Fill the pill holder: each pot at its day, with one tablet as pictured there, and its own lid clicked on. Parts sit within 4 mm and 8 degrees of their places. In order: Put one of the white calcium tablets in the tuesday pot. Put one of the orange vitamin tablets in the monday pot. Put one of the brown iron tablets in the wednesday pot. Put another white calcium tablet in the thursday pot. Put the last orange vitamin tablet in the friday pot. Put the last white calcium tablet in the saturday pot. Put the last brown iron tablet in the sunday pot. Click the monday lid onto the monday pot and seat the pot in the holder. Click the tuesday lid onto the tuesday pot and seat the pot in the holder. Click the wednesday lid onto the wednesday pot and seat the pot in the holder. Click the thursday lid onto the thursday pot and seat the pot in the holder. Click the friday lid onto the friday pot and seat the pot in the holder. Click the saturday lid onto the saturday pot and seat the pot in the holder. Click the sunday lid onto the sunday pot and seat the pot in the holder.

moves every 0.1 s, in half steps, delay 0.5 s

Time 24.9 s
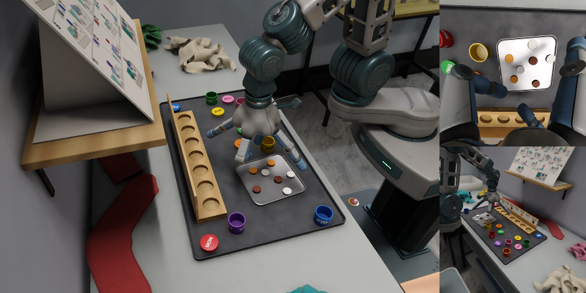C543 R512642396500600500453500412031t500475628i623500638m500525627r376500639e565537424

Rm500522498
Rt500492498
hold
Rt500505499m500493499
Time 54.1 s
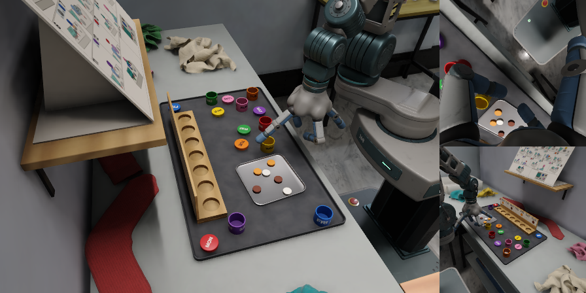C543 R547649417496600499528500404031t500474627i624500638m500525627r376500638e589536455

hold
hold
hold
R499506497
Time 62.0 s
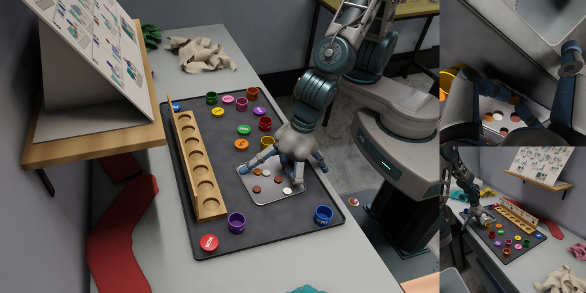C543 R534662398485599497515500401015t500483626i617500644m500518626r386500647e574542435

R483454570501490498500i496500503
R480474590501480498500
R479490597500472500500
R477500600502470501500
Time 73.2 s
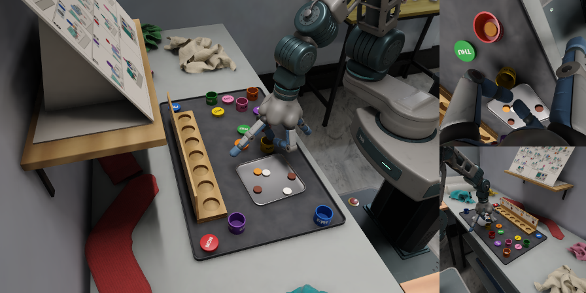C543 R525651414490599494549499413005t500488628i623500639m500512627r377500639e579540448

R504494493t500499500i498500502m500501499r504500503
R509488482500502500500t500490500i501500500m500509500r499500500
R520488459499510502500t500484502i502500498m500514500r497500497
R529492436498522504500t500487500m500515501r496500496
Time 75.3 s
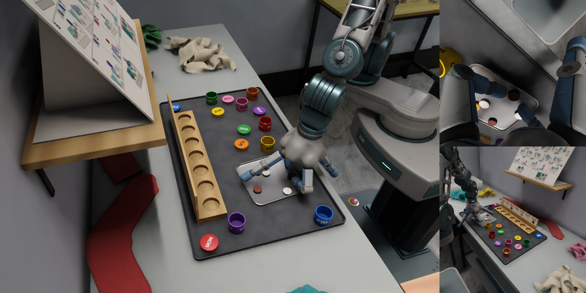C543 R536660390485599497518500402031t500475628i624500639m500525627r376500638e574542432

hold
Rm500501501
hold
Rm500501502
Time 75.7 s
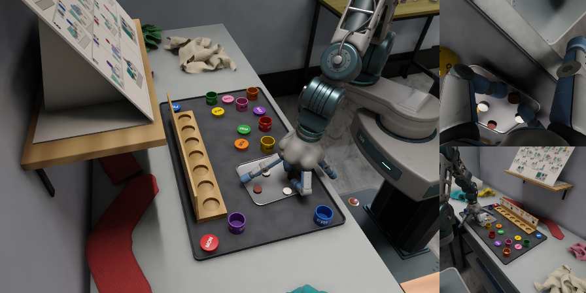C543 R536662390485599497518500402031t500475627i624500639m500525627r376500638e573543430

Rt500499502
Rt500504501m500496501
R500502500
Rt500504501m500496501
Rt500504501m500496501
R502504501t500504501m500496501
R502506501t500505501m500496501
Rt500500501m500500501
R500506500t500500499i499500501m500499499r502500501
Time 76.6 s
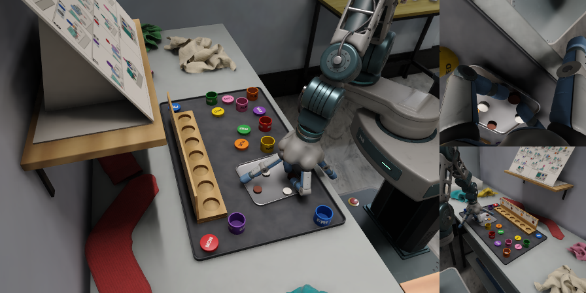C543 R536662390485599497518500402023t500479627i624500639m500521627r376500638e573543430

Ri496500504r505500504
Ri494500505r507500506
Ri494500505m500498500r507500505
Ri495500504r507500505
R500498500i493500505r507500505
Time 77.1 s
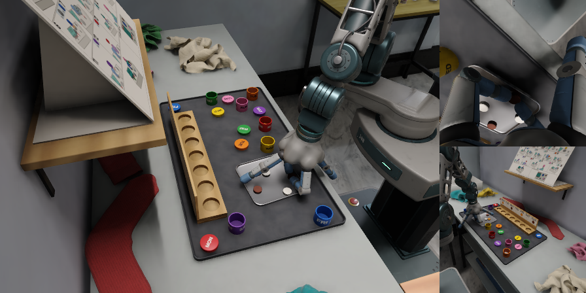C543 R536662390485599497518500402015t500484627i624500639m500518627r376500638e573543430

R500494500
R500484500t500501500i493500505r504500503
R498472504500498500500i493500505r504500503
R492456516500490500500t500501500i493500505m500499499r504500503
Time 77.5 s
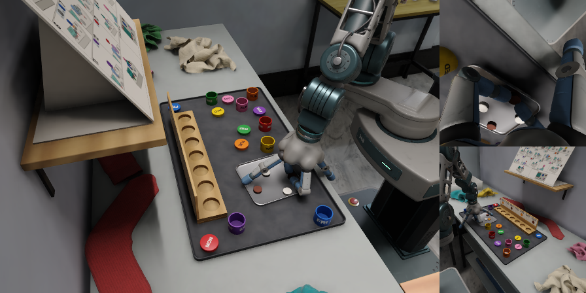C543 R536662390485599497518500402015t500483626i620500642m500517626r381500642e573543430

R485446535500480500500t500501500i494500504r504500503
R473454565501472498500t500501500r503500502
R460472590502468496500t500504501i516500488m500497501r485500488
R456492599502468496500m500497502r484500488
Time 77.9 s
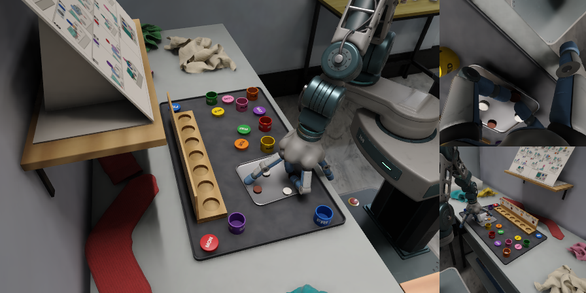C543 R536661390485599497519500402014t500483626i614500646m500516626r388500647e574542431

R458504593502470496500t500504501m500496502
R468518569502478496500t500505501m500496501
R481524539502488496500t500505500m500495500
R493516514t500505500m500495500
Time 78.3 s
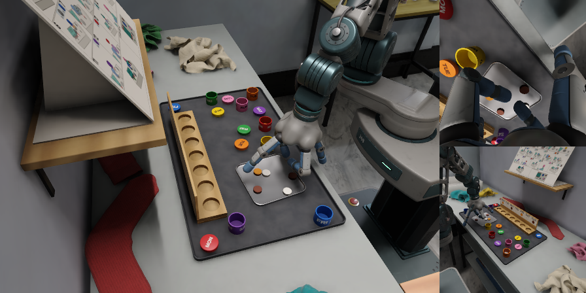C543 R533651398486599495531500405012t500484626i608500651m500515626r392500650e578539441

Rt500501499m500499499
R500500500502500501500t500502498i498500502m500497497r502500502
R500500500t500502498i496500504m500497497r504500504
Ri495500505m500497498r505500505
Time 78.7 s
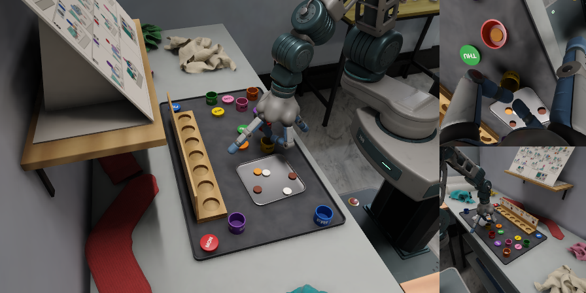C543 R524651416490599494550499414003t500489628i624500639m500511628r376500638e577539449

R505496498t500500499i497500503m500500499r503500503
R513492495t500492500i500500499m500507500r500500499
R534490490501496498500t500486502i504500497m500514501r496500497
R559490484502490496500t500484501i505500496m500515501r496500496
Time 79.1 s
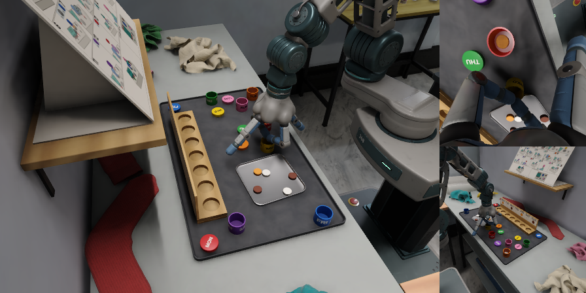C543 R523653418491599494552500415000t500492627i624500638m500509627r376500638e576540449

R578494478503484495500t500489500
R589498473505482494500r498500498
R589506473505482494500
R583514476504482493500e527502500
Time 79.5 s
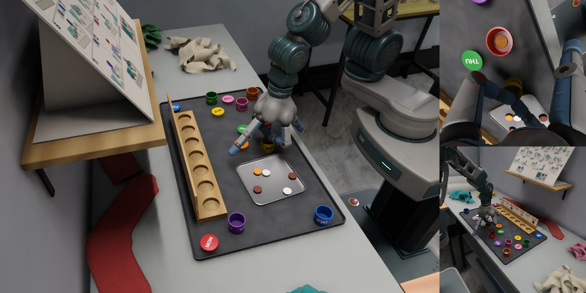C543 R525652418491599495552500415000t500491627i620500642m500510627r380500642e577539449

R564520483503486495500e517506493
R541524489e504506488
R517522493
R505514498
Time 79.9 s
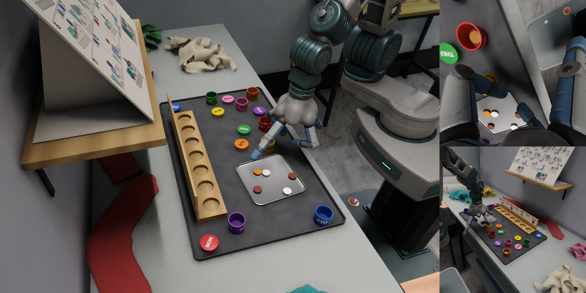C543 R540651414494600496560501420030t500475628i624500638m500524628r377500639e584537451

hold
R500502500
hold
R500500500
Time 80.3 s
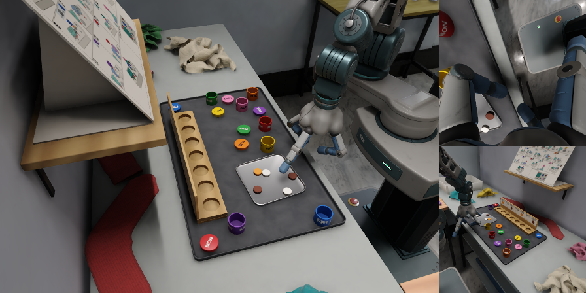C543 R554655410497600498568501426031t500475628i624500638m500525628r376500638e588538450

hold
hold
R500508500
R500516500
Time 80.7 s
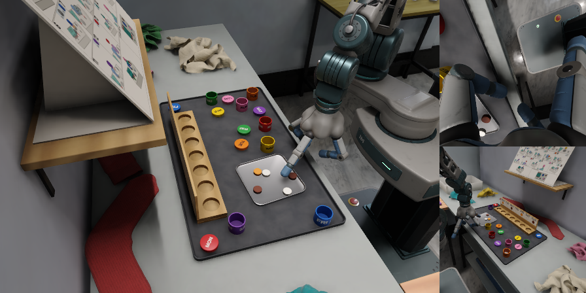C543 R554657410497600498568500426031t500475628i624500638m500525628r376500638e587538449

R501516498
R500510500
R502504501
R505500503
R513500504e515502505
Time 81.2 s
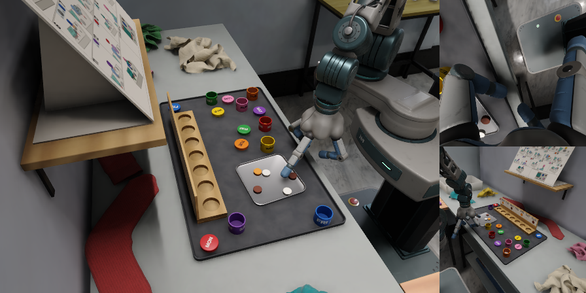C543 R555658410497600498568500426031t500475628i624500638m500525628r376500638e587538448

R517500506e519502507
R513498504
R505500503
R504500502
